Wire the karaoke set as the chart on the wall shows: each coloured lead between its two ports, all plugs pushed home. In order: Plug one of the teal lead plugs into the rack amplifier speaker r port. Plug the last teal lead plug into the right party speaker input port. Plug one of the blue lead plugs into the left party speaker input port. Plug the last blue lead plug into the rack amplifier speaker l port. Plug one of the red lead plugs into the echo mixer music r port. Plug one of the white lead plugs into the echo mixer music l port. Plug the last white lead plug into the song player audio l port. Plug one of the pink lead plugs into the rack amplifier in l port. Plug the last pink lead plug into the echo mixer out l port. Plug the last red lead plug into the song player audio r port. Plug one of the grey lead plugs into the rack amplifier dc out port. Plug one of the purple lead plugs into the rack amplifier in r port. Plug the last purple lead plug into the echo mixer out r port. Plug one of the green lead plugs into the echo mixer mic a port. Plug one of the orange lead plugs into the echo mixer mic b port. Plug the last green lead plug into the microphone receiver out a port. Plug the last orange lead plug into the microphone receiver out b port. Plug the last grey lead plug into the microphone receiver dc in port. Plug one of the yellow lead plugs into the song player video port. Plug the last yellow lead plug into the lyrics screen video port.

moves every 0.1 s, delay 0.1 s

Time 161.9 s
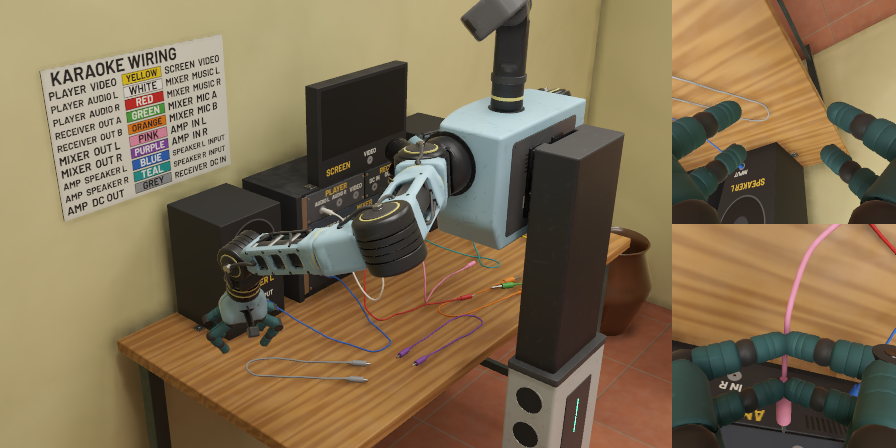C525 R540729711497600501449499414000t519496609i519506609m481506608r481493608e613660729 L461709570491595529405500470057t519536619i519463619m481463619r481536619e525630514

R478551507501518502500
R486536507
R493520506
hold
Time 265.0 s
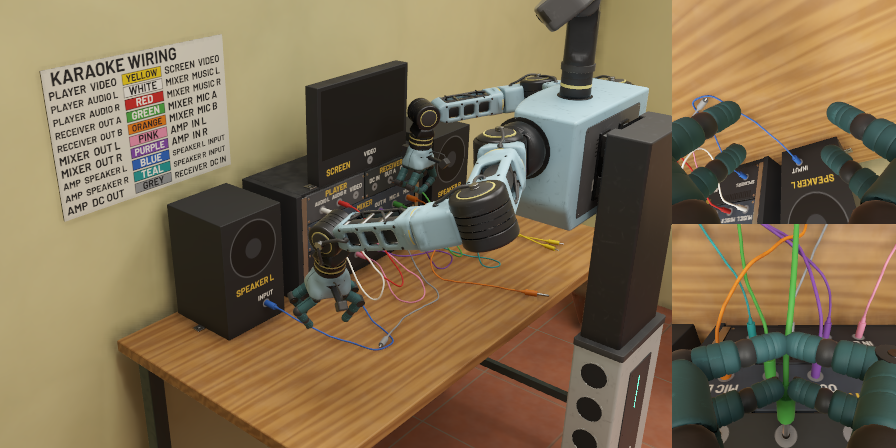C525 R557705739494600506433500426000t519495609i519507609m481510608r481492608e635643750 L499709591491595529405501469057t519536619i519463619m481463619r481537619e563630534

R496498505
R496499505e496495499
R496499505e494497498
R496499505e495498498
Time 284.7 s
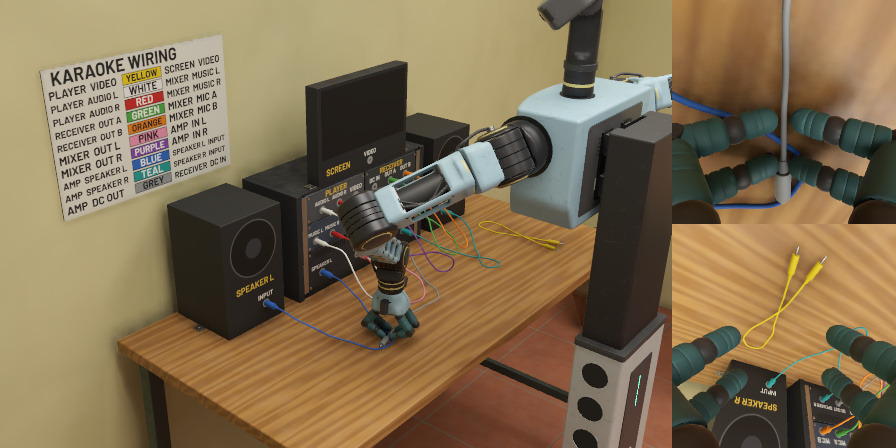C525 R663708770470595506478500402057t519463619i519536619m481537619r481463619e724626713 L535759648501600501591500458006t519511608i519489608m481489608r481511606e519657590

Lt500496501i500504501m500499501
L499508499t500496501i500504501m500497502r500503504
Lt500496501r500503504
Lt500499500i500502499m500502500r500500502
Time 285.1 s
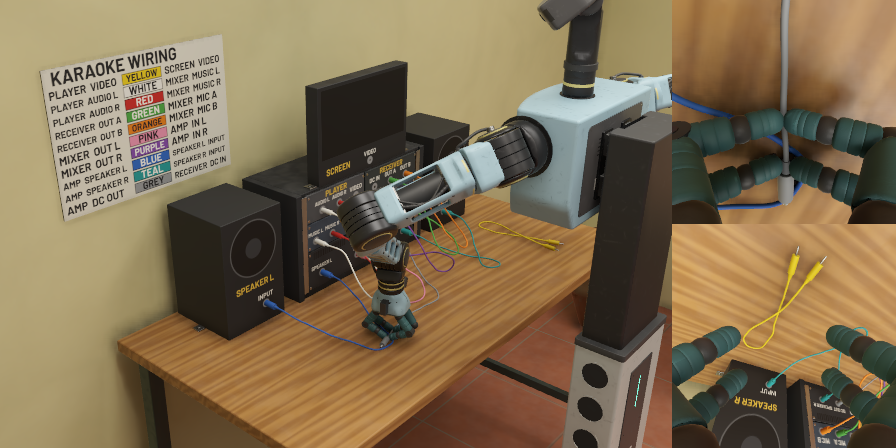C525 R663708770470595506478500402057t519463619i519536619m481537619r481463619e724626713 L535759648501600502591500458000t519506608i519492608m481491607r481511605e519657590

Lt500495496i500510493m500510494r500493497
L499506499t500491492i500516487m500516488r500487492
L499501499t500489491i500517485m500516487r500485490
L499494499t500490492i500516486
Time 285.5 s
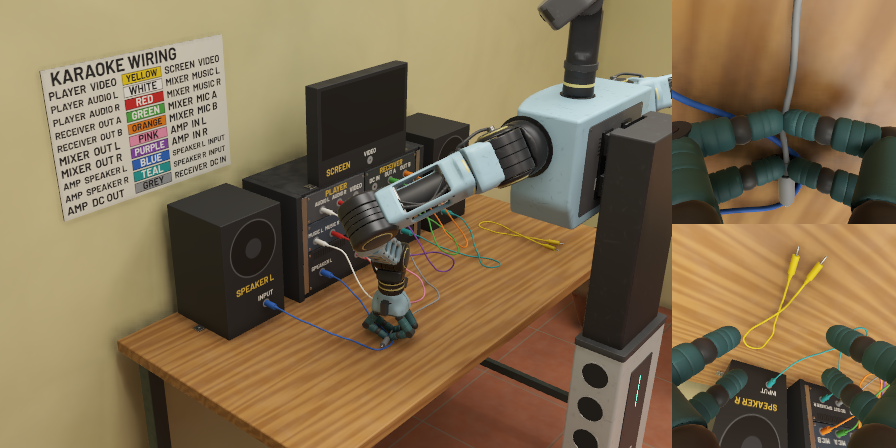C525 R663708770470595506478500402057t519463619i519536619m481537619r481463619e724626713 L535760648501600502591500458000t519506607i519493607m481494606r481509604e519658590

L499486499t500491493i500514488m500512490r500489494
L499479499t500491494i500514490m500511492r500490494
L500473498t500492495i500513491m500510493
L500476499t500493496i500510493m500507495r500493496
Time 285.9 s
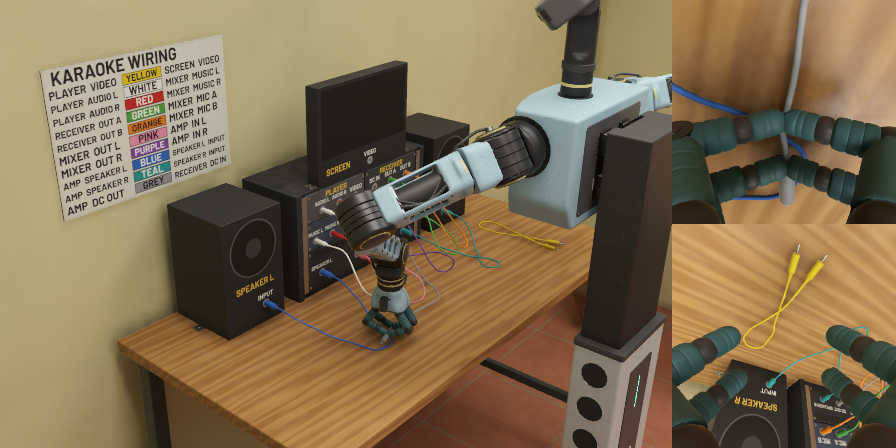C525 R662708771470595506478500402057t519463619i519536619m481537619r481463619e724626713 L535756648501600501591500458000t519506607i519494607m481495606r481509606e519656588

L500484499t500492494i500512490m500509493r500491493
L500493499t500490493i500514488m500511491r500489492
L500498499t500493495i500511492m500508495r500492495
Lt500494496i500508494m500505496r500495497
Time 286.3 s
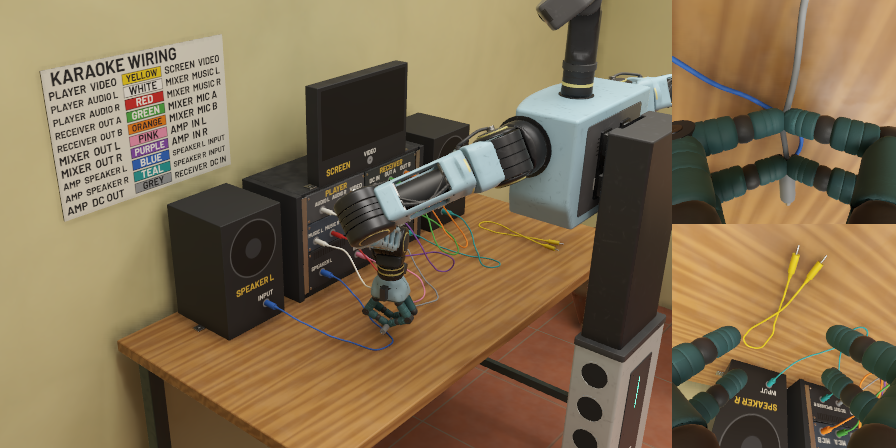C525 R662708771470595506478500402057t519463619i519536619m481537619r481463619e724626713 L535750648501600502591500458000t519506608i519494608m481495606r481509606e518653586

Li500509494m500506496
hold
Lr500494496
L500498499e498497502
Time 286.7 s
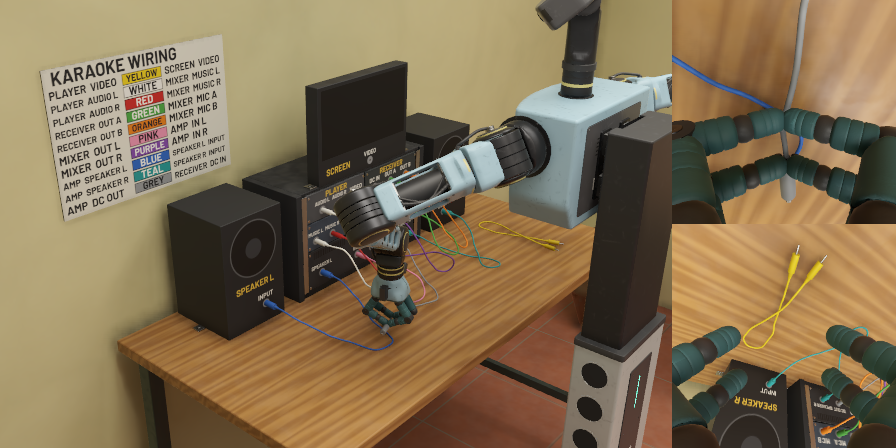C525 R662708771470595506478500402057t519463619i519536619m481537619r481463619e724626713 L535750648501600502591500458000t519506609i519494609m481495607r481509607e518653586

L500491499
L501481501
L502463509
L504447520500502500500t500493495i500510492m500507494r500493495
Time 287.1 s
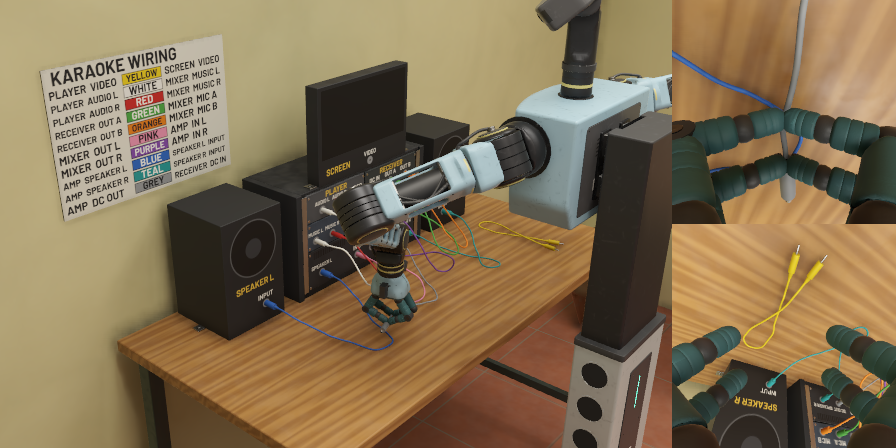C525 R662708771470595506478500402057t519463619i519536619m481537619r481463619e724626713 L535748648501600502591500458000t519506609i519494609m481495607r481509607e517652585

L508438534499512501500t500492494i500512491m500509493r500491494
L511435545499524501500t500491493i500513489m500511491r500490492e489480535
L515436551498538501500t500490491i500515486m500512489r500488490
L516436552498549501500t500489491i500516485m500514488r500486489
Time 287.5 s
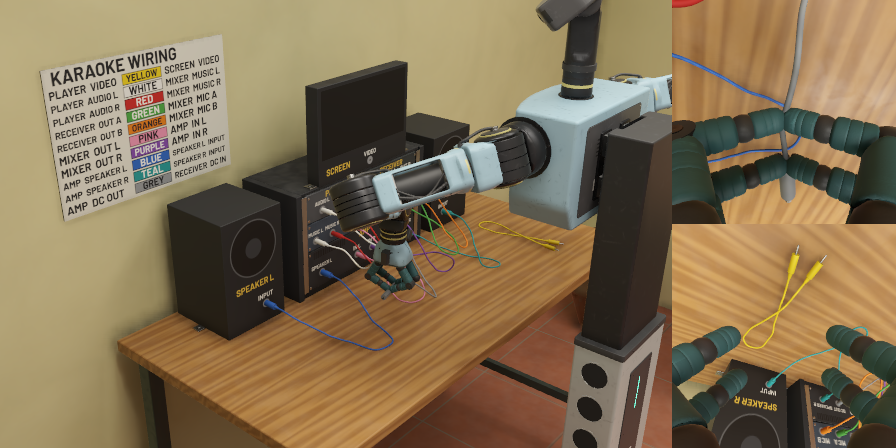C525 R662708770470595507478500402057t519463619i519536619m481537619r481463619e724626713 L537729658500600502586501448000t519506609i519494609m481495607r481509607e515647589

L516437552498556502500t500488489i500518483m500515486r500485487
L516439552498558502500
L515445556499559502500
L515452561499559502500e511476562
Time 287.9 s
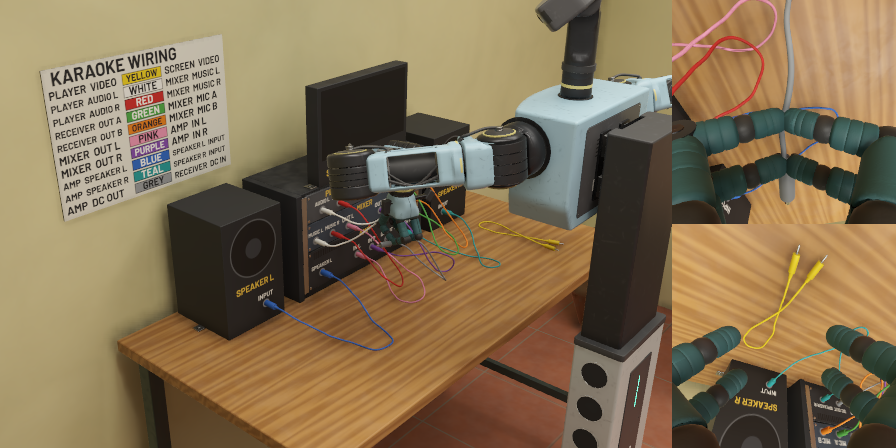C525 R662708771470595506478500402057t519463619i519536619m481537619r481463619e725626713 L542709675499600500542500409000t519506608i519494608m481495607r481509607e513639607

L514464567500559502500
L513474571500558502500
L511483574501557502500
L508492574502552502500
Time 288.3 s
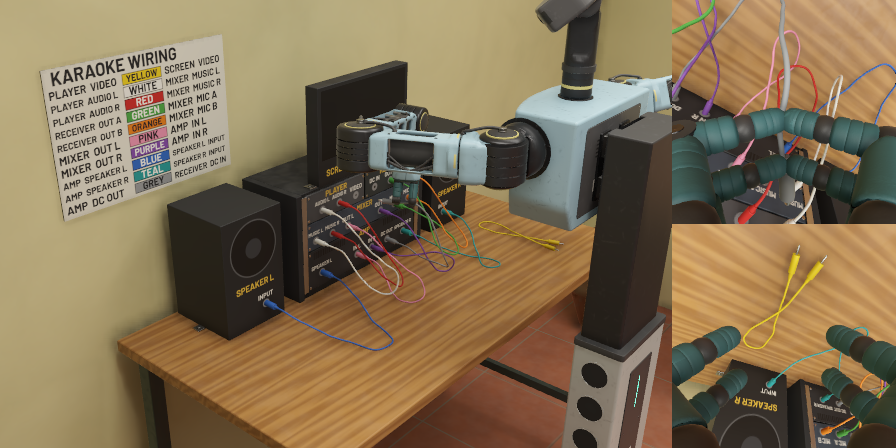C525 R662708771470595506478500402057t519463619i519536619m481537619r481463619e725627713 L547695700497600500469499405000t519506609i519494609m481495607r481509607e521632633

L501509569502538501500
L494526560502522501500
L489533542502510501500
L488530524
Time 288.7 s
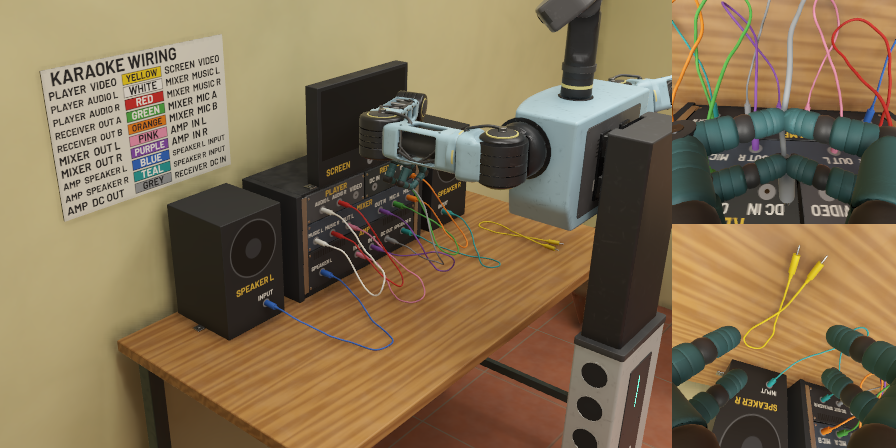C525 R663708771470595506478500402057t519463619i519536619m481537619r481463619e725627713 L548696721497600502434499425000t519506609i519494609m481495607r481508607e530635646

L491520510t500487489
hold
hold
Lt500489491i500515487m500512489r500488490
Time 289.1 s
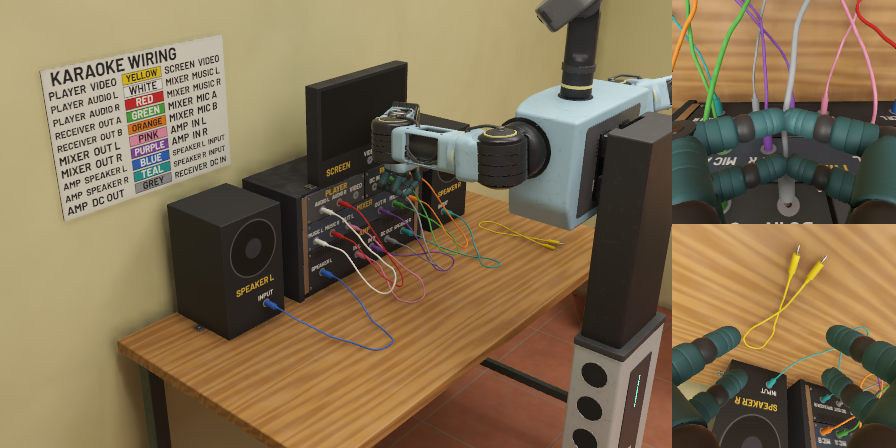C525 R662708771470595506478500402057t519463619i519536619m481537619r481463619e725627713 L545704728496600503432500427000t519506609i519494609m481495607r481508607e536639651

Lt500492494i500511491m500508493r500492494
Lt500493495i500509493m500506495r500494496
L500500498m500507495
hold
